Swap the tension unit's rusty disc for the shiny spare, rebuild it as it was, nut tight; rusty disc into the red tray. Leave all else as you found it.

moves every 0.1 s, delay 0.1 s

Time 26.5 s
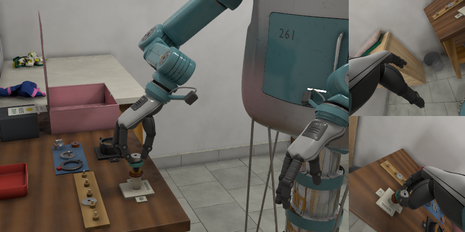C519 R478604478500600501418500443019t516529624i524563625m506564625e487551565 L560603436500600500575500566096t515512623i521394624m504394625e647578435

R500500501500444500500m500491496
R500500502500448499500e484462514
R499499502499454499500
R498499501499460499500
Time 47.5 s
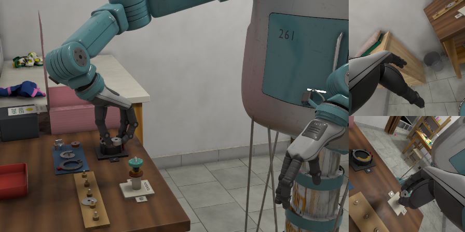C519 R463597485500600500592500540019t514530624i524562626m507565625e472527531 L560603436500600500575500566096t515512623i521394624m504394625e646578435

R475508512500552500500e498503533
R476512511500553500500e500505536
R477514510500552500500e502505538
R479517509500549501500e505506538
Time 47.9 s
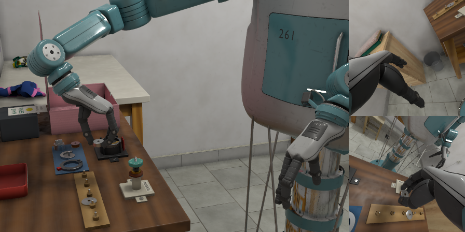C519 R453601489500600500593500464018t515530624i524562625m506565625e472529546 L560603436500600500575500566096t515512623i521394624m504394625e646578435

R482521508500547501500e506506536
R487524506499543500500e507506531
R491526504499538500500e507506525
R495524502499528501500
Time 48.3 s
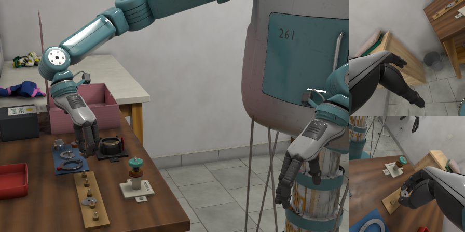C519 R446610493500600500551500414018t515530624i524562625m506565625e475532558 L560603436500600500575500566096t515512623i521394624m504394625e647578435

R499519500500517501500
R501510500500508500500
hold
hold
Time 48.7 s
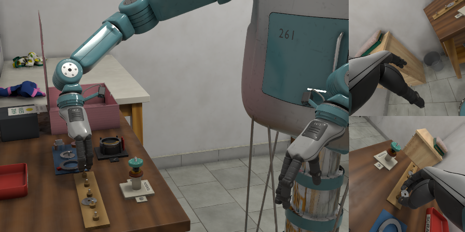C519 R445616493500600500530500405018t515530624i524562625m506565625e476533561 L560603436500600500575500566096t515512623i521394624m504394625e647578435

hold
R501502499
R501504499
R501506500
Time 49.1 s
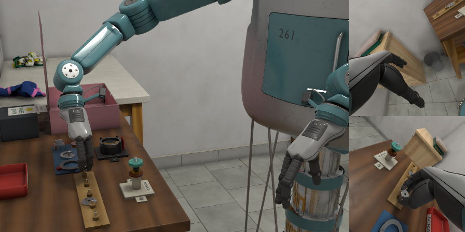C519 R445617493500600500531500405018t515530624i524562625m506565625e476534560 L560603436500600500575500566096t515512623i521394624m504394625e646578435

R501506500
hold
hold
hold
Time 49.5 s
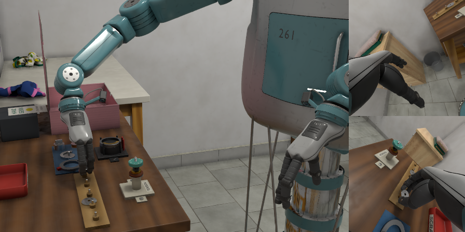C519 R445619493500600500530500405018t515530624i524562625m506564625e476535560 L560603436500600500575500566096t515512623i521394624m504394625e646578435

R500502500
R500504500t501514496i499494498m500492497
R500504500t500505499i500498499m500497499
Rt500499500i500501500m500501500
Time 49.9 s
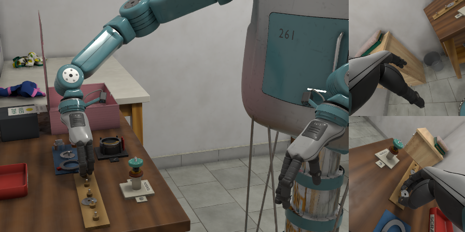C519 R445620493500600500531500405019t515529624i525562625m506565625e476536559 L560603436500600500575500566096t515512623i521394624m504394625e646578435

Rt500499500i500501500
Rt500499500i500502500m500502500
Rt500498500i500502500m500502500
Rt500495500i500507500m500505500
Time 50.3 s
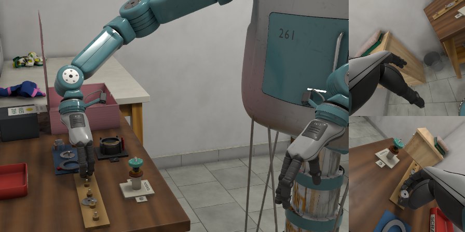C519 R445620493500600500531500405024t515527624i525564625m506567626e476536559 L560603436500600500575500566096t515512623i521394624m504394625e646578435

Ri499506500
Rt501497500m500502500
hold
hold
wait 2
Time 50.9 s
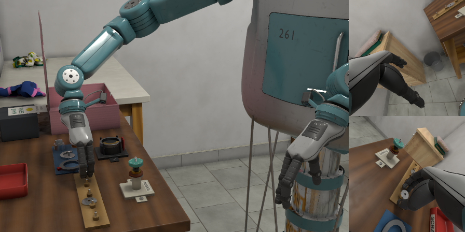C519 R445620493500600500531500405032t515523624i524570625m506570626e476536559 L560603436500600500575500566096t515512623i521394624m504394625e646578435

hold
R500494500t500495500i500505500m500505500
R500486500500502500500i500506500m500506500
R502475499500511500500
R504469498500522500500i500502500
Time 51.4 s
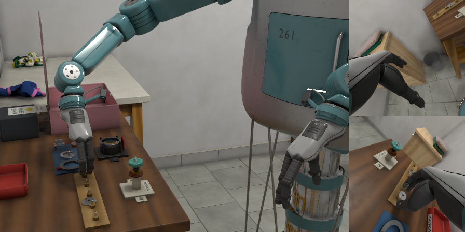C519 R445614493500600500524500403042t515519624i524575625m506575626e476532563 L560603436500600500575500566096t515512623i521394624m504394625e646578435

R509472497500525500500e500471525
R512479495500523500500e500474517
R513483494500521500500
R514484494500521499500
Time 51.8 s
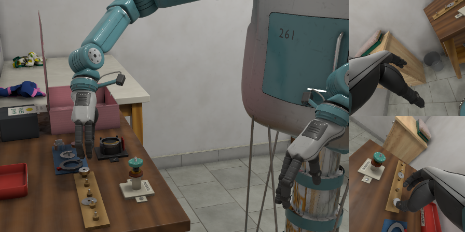C519 R450604491499600501491501400043t515518624i524576625m506576626e476521572 L560603436500600500575500566096t515512623i521394624m504394625e647578435

R516486494499521499500
R516489493499522499500e505503510
R516492492500522500500e505510507
R515492493500522500500e505514504
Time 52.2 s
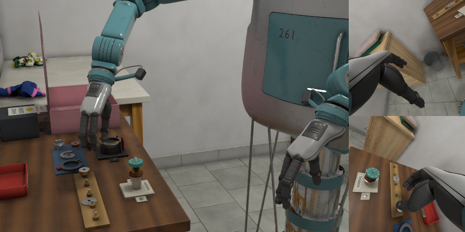C519 R457600488500600500461501408043t515518624i524576625m506576626e478521575 L560603436500600500575500566096t515512623i521394624m504394625e647578435

R520492491500527500500e504519498
R530494487500536500500
R537497483500542500500
R539502481500542501500
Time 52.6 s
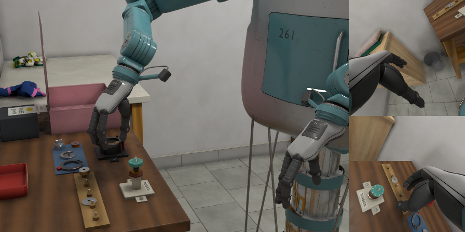C519 R469597483501600500423501437043t515518624i524576625m506576626e478531570 L560603436500600500575500566096t515512623i521394624m504394625e646578435

R533511485500535501500
R520520491500523501500
R509525497500512500500
R503522499
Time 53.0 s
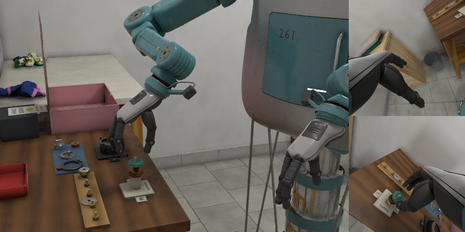C519 R478604479500600500405499469043t515518624i524576625m506576626e480545556 L560603436500600500575500566096t515512623i521394624m504394625e646578435

R501515500t500506500i500495500m500494500
R500508500
R500503500i500495500m500494500
Rt500505500i500495500m500494500
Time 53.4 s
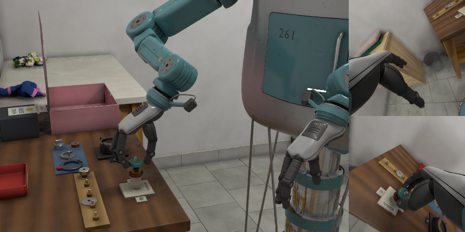C519 R478608479500600500405500470032t515523624i524571625m506570626e481547556 L560603436500600500575500566096t515512623i521394624m504394625e647578435

Rt500504500i500495500m500494500
Rt500499500i500495500m500499500
Rt500502499i500499500m500498499
Rt500508498i499498499m500496498
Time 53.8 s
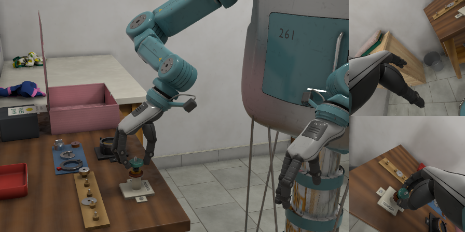C519 R478608479500600500405500469030t515523625i524568626m506568626e481547556 L560603436500600500575500566096t515512623i521394624m504394625e647578435

Rt501514497i499496499m500493498
Rt501514497i499495499m500493498
Ri499494499
R500497500m500492497
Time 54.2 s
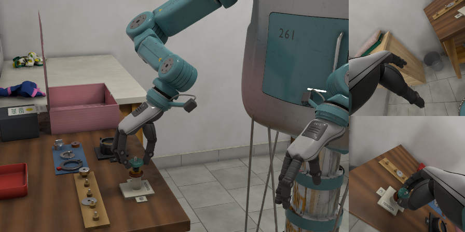C519 R478608479500600500405500469027t516526624i524568625m506568626e481547556 L560603436500600500575500566096t515512623i521394624m504394625e647578435

R500491500t500511498i500495499m500493498
R500485500t500509498i500496499m500494498
R499481500e494490500
R493480500
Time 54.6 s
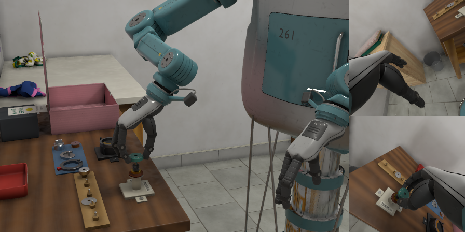C519 R478603479500600500405500469027t515525624i524568625m506568626e480544556 L560603436500600500575500566096t515512623i521394624m504394625e647578435

R482483502
R468489503
R455499504
R450512504
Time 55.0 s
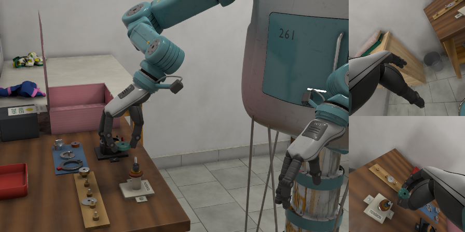C519 R466598480500600500405500469027t515525624i524567625m507568626e478539560 L560603436500600500575500566096t515512623i521394624m504394625e647578435

R452525503
R462534503t501511498i499496499m500493498
R476537502500500500500t501513497i499495498
R489533501e503510492
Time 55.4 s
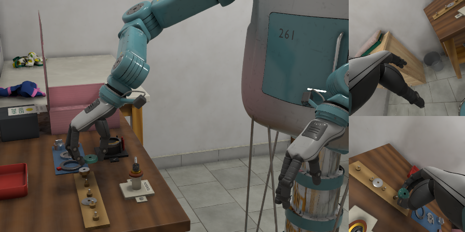C519 R449611481501600500405501470027t515525624i524567625m507568626e479541559 L560603436500600500575500566096t515512623i521394624m504394625e647578435

R497525500i499495499m499492497e502507493
R499516500t501511497i499496499m499493497
Rt501509498i500497500m499494498
hold
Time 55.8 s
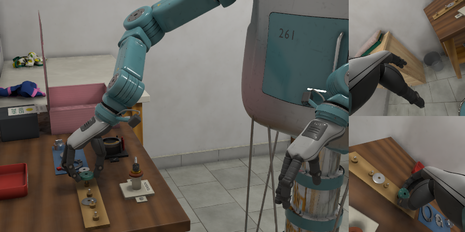C519 R448618481500600500405500469027t516525624i524568625m506567625e479543557 L560603436500600500575500566096t515512623i521394624m504394625e647578435

Rm500495498
Ri499496499
R500501500
R500502500
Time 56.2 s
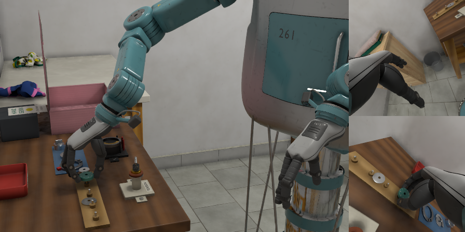C519 R448618481500600500405500469027t516525624i524568625m506568625e479543557 L560603436500600500575500566096t515512623i521394624m504394625e647578435

R500503500
R500504500
R500504500
hold
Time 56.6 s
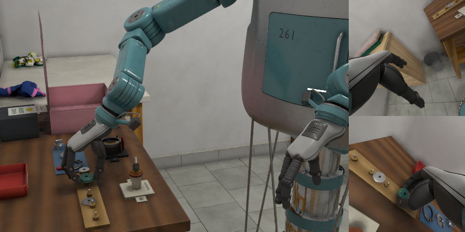C519 R448620481500600500405500469027t516525624i524568625m506568625e480544557 L560603436500600500575500566096t515512623i521394624m504394625e647578435

hold
hold
R500503499
R500505499t500507498i500497499m500496499
Rt500502500i500499500m500499500
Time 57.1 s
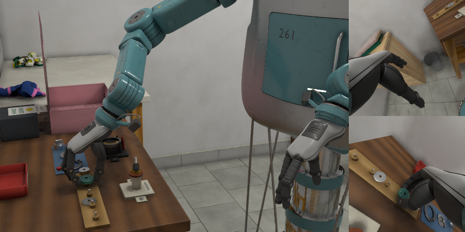C519 R448621481500600500405500469028t516525624i524568625m506568625e480544556 L560603436500600500575500566096t515512623i521394624m504394625e647578435

R500502500t500499500i500501500m500501500
Rt500499500i500502500m500501500
Rt500499500i500502500m500502500
Rt500498500i500503500m500503500
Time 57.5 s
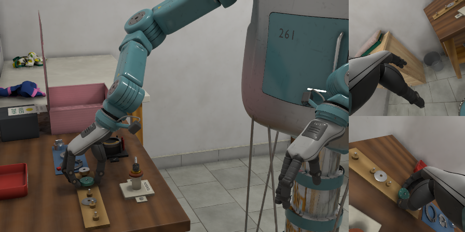C519 R448621481500600500405500469031t516523624i524569625m506569626e480545556 L560603436500600500575500566096t515512623i521394624m504394625e647578435

Rt500495500i500506500m500506500
Rt500495500m500506500
hold
hold
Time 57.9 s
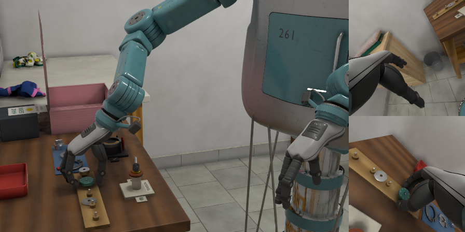C519 R448621481500600500405500469042t515519624i524575625m506575626e480545556 L560603436500600500575500566096t515512623i521394624m504394625e647578435

R500495500
R500488500t500502500m500499500
R501478500t500506500i500495500m500494500
R504468500
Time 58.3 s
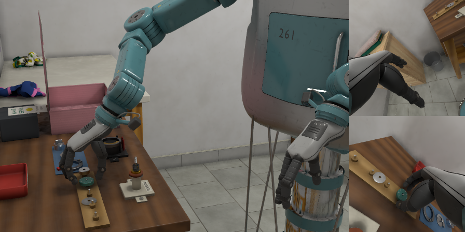C519 R449617481500600500405500469039t516520624i524574625m506574626e479543557 L560603436500600500575500566096t515512623i521394624m504394625e647578435

R513460499t500505500m500494500
R526457498t500504500i500495500m500496500
R539463497t500503499i500498500m500498499e496491501
R550475496t499501500i500498500m500498500
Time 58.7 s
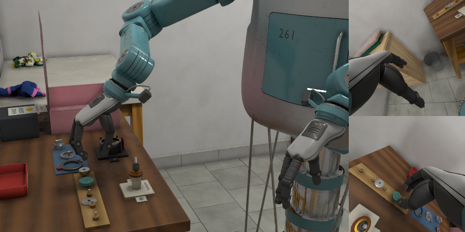C519 R459600480500600500405500469028t516526624i524568625m506568626e477538560 L560603436500600500575500566096t515512623i521394624m504394625e647578435

R552491495500501500500t500502500m500498500
R547507496t500507499i499497499m500496499
R532519497500500500500t500501500i500499500m500499500
R514528499t500498500m500501500
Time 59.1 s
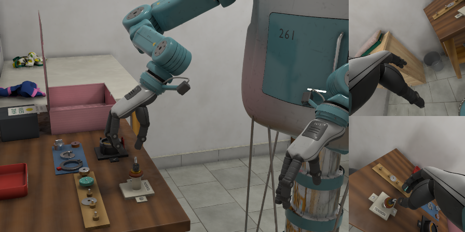C519 R477601478499600499405499470021t516530624i523566625m506565625e479544556 L560603436500600500575500566096t515512623i521394624m504394625e646578435

R503528500
R500522500t500499500m501500500
R500513500t500504500i500496500m500495500
R500507500m500495500e499499498
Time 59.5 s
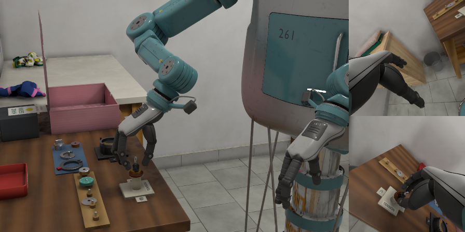C519 R478610479499600500405499470024t515528624i524567625m507566625e482548556 L560603436500600500575500566096t515512623i521394624m504394625e646578435

Ri500495500m500495500e498498498
Rt500503500i500495500m500495500
Rt500503500i500495500m500495500
Rt500503500i500495500m500495500
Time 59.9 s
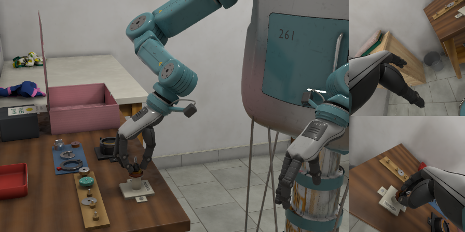C519 R478611478499600500405499470013t516532624i524560625m506560626e481547555 L560603436500600500575500566096t515512623i521394624m504394625e646578435

Rt500503500i500495500m500500499
Rt499499500i500495500
Rt499500500i500499500m500497499
Rt500505499i499499499m500494499
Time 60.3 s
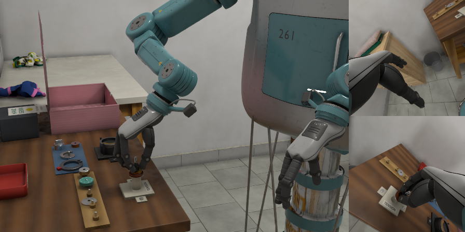C519 R478611478499600500405499470011t515532624i524556626m506560625e481547555 L560603436500600500575500566096t515512623i521394624m504394625e646578435

Rt501509498i499497498m500493498
R501497500t501508498
R501491500t501508498m499493497
R500485500i499496499
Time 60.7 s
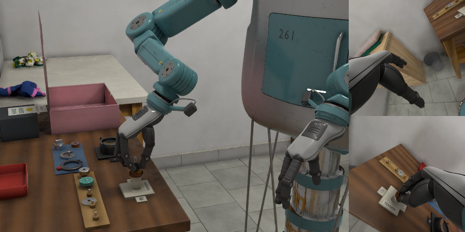C519 R478609478500600500405499470008t515534624i524556625m507558626e481547555 L560603436500600500575500566096t515512623i521394624m504394625e646578435

R500482500t500508498
R499481500t500509497
R498480500
R490482497
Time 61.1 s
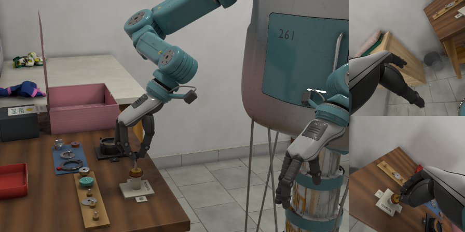C519 R478601478500600500405500470007t515535624i524556625m506558626e479544556 L560603436500600500575500566096t515512623i521394624m504394625e646578435

R478486491t500509497i499496498
R466495487
R457504484t500510497e495492490
R457517484m500493497
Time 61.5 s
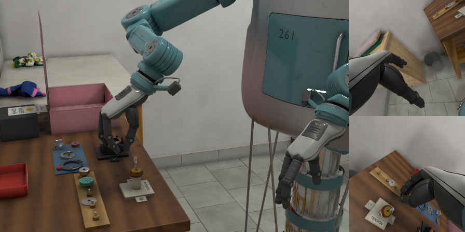C519 R465599473500600500405500470007t515535624i524556625m506558626e477541553 L560603436500600500575500566096t515512623i521394624m504394625e646578435

R462528486500500500500t501511496i499495498
R473534490
R484534494i499496499
R494529498
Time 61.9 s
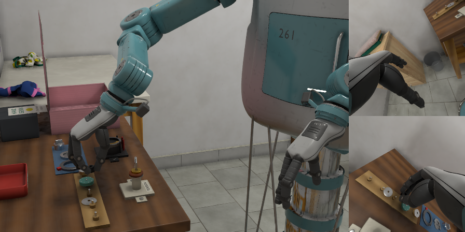C519 R453611469500600500405500470007t515535624i524556625m506558626e478544548 L560603436500600500575500566096t515512623i521394624m504394625e647578435

R499522500
R500512500
R500505500500499500500
hold
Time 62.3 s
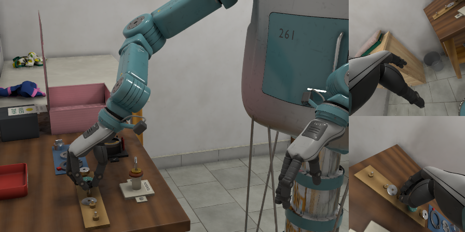C519 R452617469500600500405500469007t515535624i524556625m506558626e480547547 L560603436500600500575500566096t515512623i521394624m504394625e647578435

hold
hold
R500501499
R500502499
R500504500
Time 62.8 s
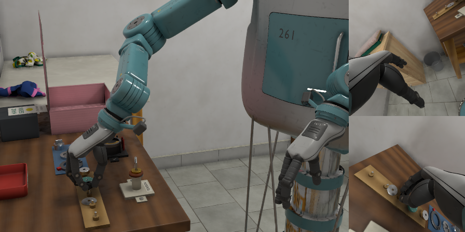C519 R452618469500600500405500469007t515535624i524556625m506558626e480547546 L560603436500600500575500566096t515512623i521394624m504394625e647578435

R500504500
R500503500
Rt500510497i499495498
hold
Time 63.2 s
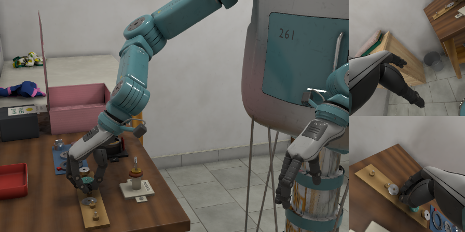C519 R452619469500600500405500469007t515535624i524556625m506558626e480548546 L560603436500600500575500566096t515512623i521394624m504394625e647578435

hold
R500503500
R500505500t500508498i499497499m500495498
R501504500499500501500t500503499i500499499m500498499
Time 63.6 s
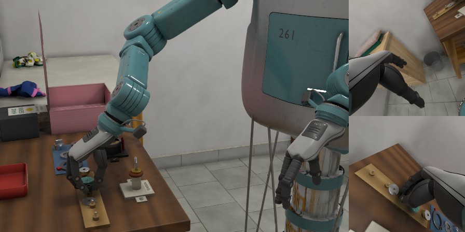C519 R452620469500600500405500469007t515534624i523555625m506558626e481548546 L560603436500600500575500566096t515512623i521394624m504394625e647578435

R500502500t500499500i500501500m500501500
R500501501500500500500t500499500i500501500
Rt500499500i500502500m500502500
Rt500498500i500503500m500503500
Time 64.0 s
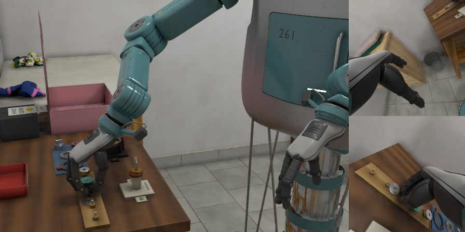C519 R452620469500600500405500469011t515532624i524557625m506560626e481548546 L560603436500600500575500566096t515512623i521394624m504394625e647578435

Rt500494500i500508500m500508500
Rt500493500i500509501
Rt500496501
Rt500499500
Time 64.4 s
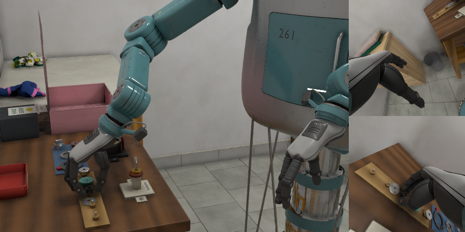C519 R452620469500600500405500469025t515526624i524566625m506567626e481548546 L560603436500600500575500566096t515512623i521394624m504394625e647578435

hold
Rt501500500i500501500
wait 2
R500494500
R500489500e495493501
R500486500
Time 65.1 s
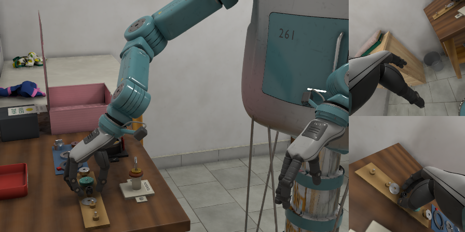C519 R452619469500600500405500469026t515526624i524567626m506568626e480547547 L560603436500600500575500566096t515512623i521394624m504394625e646578435

R500488500
R500493500
R500497500
hold
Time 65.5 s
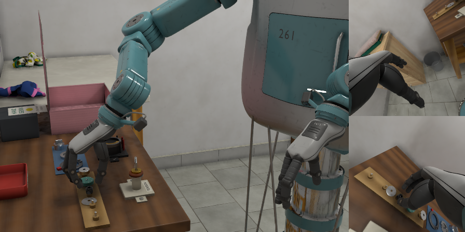C519 R452615469500600500405500469026t515526624i524567626m506568626e479546547 L560603436500600500575500566096t515512623i521394624m504394625e646578435

hold
hold
Rt500496501i500506501m500496497
Rt500484502i498518502m499484485
Rt499471501i495529501m499478469
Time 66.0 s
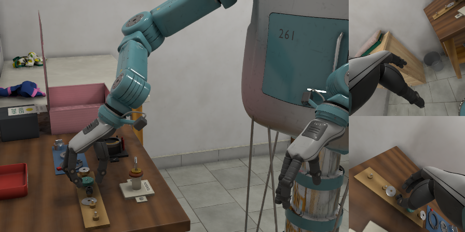C519 R452615469500600500405500469031t515522626i523574627m506562621e479546547 L560603436500600500575500566096t515512623i521394624m504394625e646578435

Rt500467498i496531498m500481459
Rt500476496i494521496m501492465
Ri495510497m501497483
Rm500499494
